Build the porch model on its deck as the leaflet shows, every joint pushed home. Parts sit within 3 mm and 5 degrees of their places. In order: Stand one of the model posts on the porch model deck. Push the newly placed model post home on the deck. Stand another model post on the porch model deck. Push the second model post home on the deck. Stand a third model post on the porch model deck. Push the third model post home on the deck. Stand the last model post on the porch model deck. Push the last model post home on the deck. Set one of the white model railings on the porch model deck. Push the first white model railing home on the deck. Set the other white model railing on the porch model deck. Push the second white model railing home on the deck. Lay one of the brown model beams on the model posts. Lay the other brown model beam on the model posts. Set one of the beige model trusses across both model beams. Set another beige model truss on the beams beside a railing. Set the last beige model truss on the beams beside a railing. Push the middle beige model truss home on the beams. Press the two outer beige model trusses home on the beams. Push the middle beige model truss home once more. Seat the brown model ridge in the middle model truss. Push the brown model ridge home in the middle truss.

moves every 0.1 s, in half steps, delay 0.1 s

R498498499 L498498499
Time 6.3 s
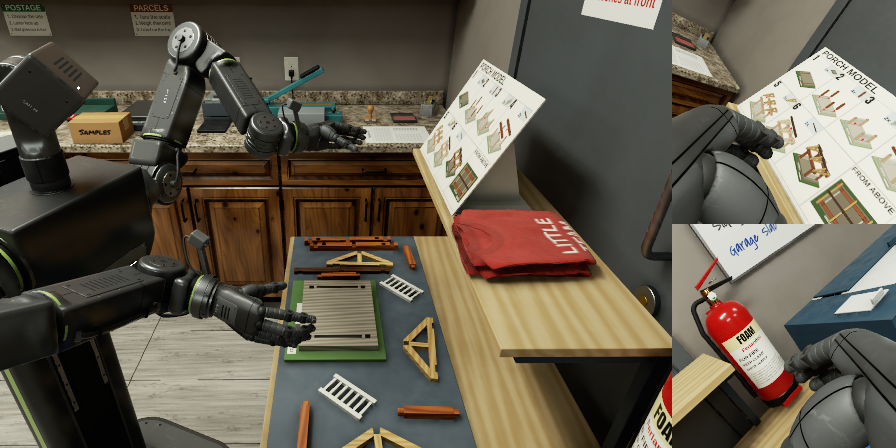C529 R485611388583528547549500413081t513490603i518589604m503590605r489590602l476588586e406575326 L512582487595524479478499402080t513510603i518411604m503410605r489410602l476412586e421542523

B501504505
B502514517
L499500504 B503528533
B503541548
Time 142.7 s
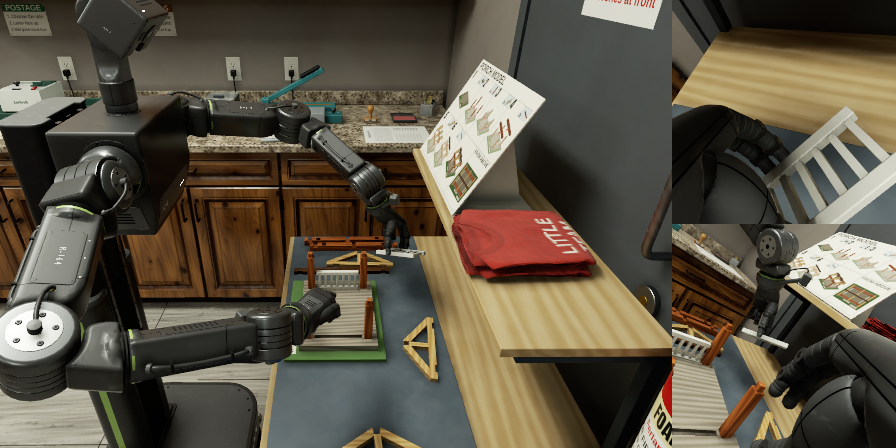C529 R494645422521587544549452573030t513517605i520559605m505559605r492534556l482533550e409602355 L539658500505586450432466435055t513496606i517427605m501428605r492466555l482467550e469593560

R506474560480492458500 L464452442454496498500
R506474562480490458500 L462460440454496498500
R508472564480490458500t500499500i500501500 L458466438454496498500
R508474564482490458500r500500501 L456472438454494498500
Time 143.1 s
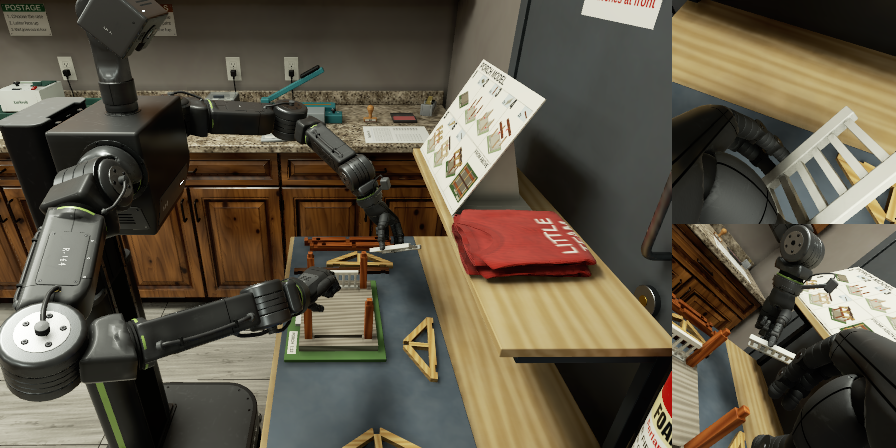C529 R496641432540585535532451581027t513519605i520559606m505559605r492534555l482533550e412604356 L533650489508570429433451444055t513496606i517427605m501428605r492466555l482467550e467595565

R510474564482490458500 L452478438454494498500e488526516
R510476564480492458500 L450484440454494498500
R510476564480492458500 L448490442454496498500
R510478562480490458500 L444498444456496498500
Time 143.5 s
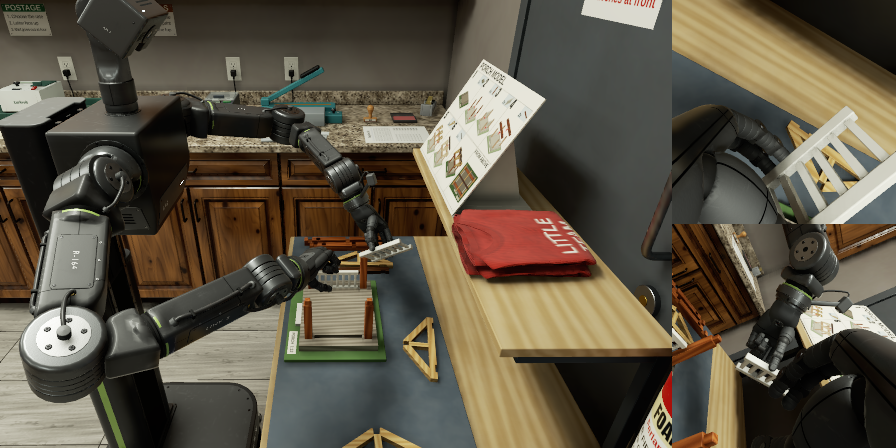C529 R498638441556577529518454587028t513519605i520560605m505559605r492534556l482533550e416606358 L526647479511552415434440455055t513496606i517427605m501428605r492466555l482467550e465599568

R510480558480490458500 L442502448458496498500
R510484552480490458500 L440506450462496498500
R512486548480492458500 L440508456468498498500e468576498
R512490544480492458500 L448508466478498498500e470570496
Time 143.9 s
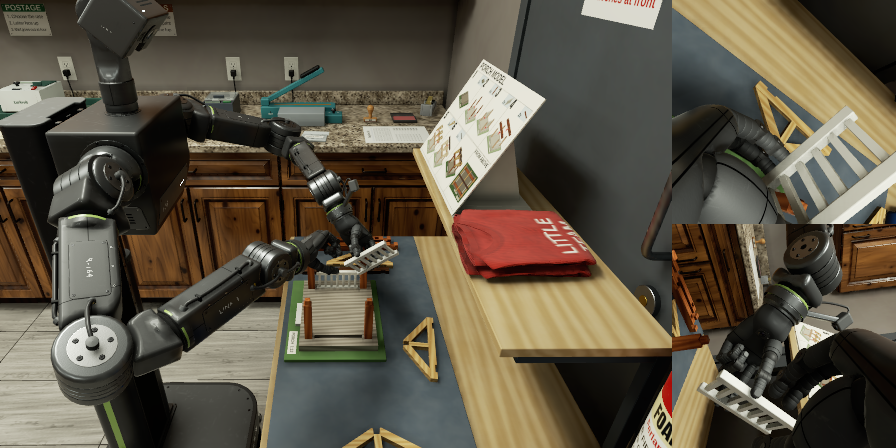C529 R501634451572565525502462593028t513519605i520560605m505559605r492534556l482533550e421614362 L517647469514530406434431469055t513496606i517427605m501428605r492466555l482467550e461608569

R514492540482492460500 L462506478e476554494
R514496534486494468500 L478502488494500500500
R514498526490496478500
R508500516494498488500
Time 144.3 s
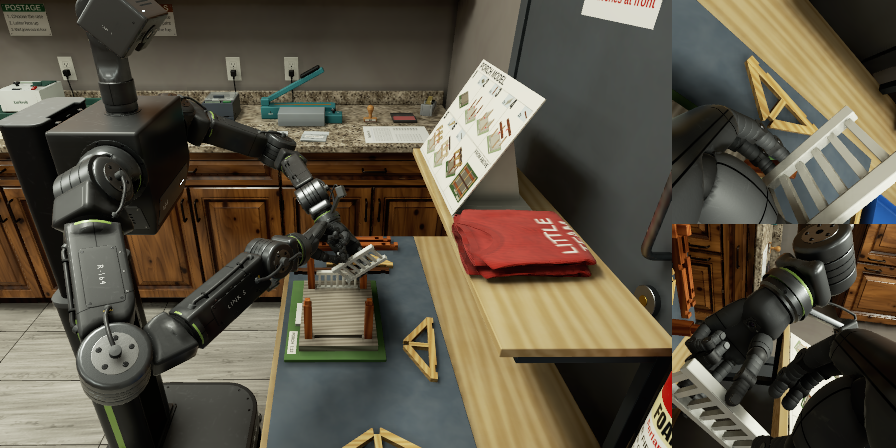C529 R504632458584549522490473596028t513519605i520560605m505559605r492534556l482533550e425622368 L511647465514522404434429474055t513496606i517427605m501428605r492466555l482467550e457618568

L498500502
hold
hold
hold
hold
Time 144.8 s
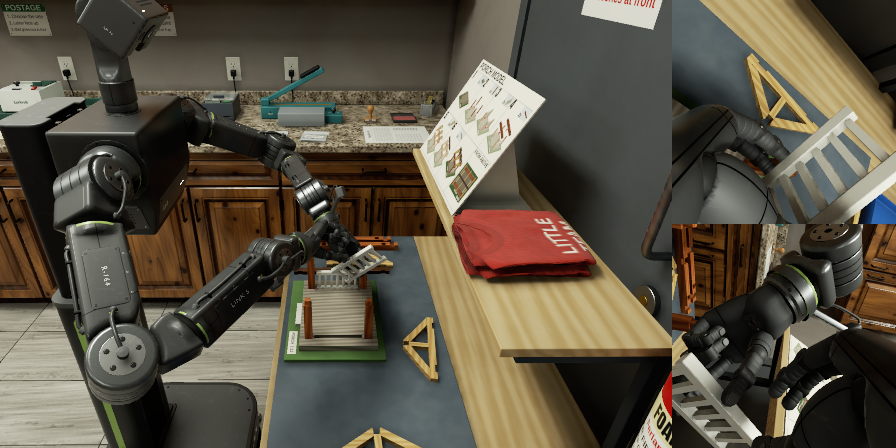C529 R505633459585547522489474596028t513519605i520560605m505559605r492534556l482533550e425623369 L511647465514522404434429474055t513496606i517427605m501428605r492466555l482467550e457618569

hold
R498500500
hold
hold
R498498500
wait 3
R506502504
R512506504500498498500
R522510508
